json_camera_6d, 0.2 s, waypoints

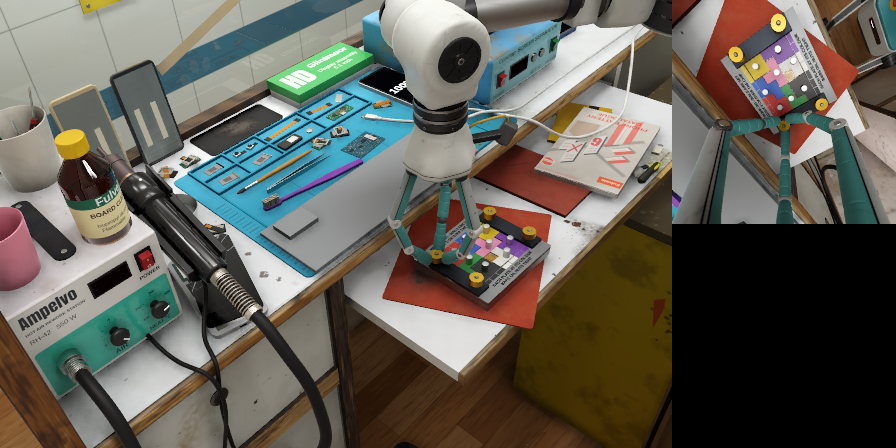R 132 39 843, 8 75 65, -30 64 -70, 12, tips 0 -12 198, 12 2 199, -10 8 199. Base. Camera 1339, -8 -75 -65
{"arm": {"position": [0.132, 0.039, 0.843], "rotation": [0.949, 0.138, -0.283, -0.304, 0.643, -0.703], "gripper": 0.012, "thumb": [0.000, -0.012, 0.198], "index": [0.012, 0.002, 0.199], "middle": [-0.010, 0.008, 0.199]}, "base": [0.000, 0.000, 0.000]}

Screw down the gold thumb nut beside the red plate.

{"arm": {"position": [0.132, 0.039, 0.843], "rotation": [0.948, 0.139, -0.285, -0.305, 0.643, -0.702], "gripper": 0.013, "thumb": [0.000, -0.013, 0.198], "index": [0.013, 0.002, 0.199], "middle": [-0.011, 0.009, 0.199]}, "base": [0.000, 0.000, 0.000]}
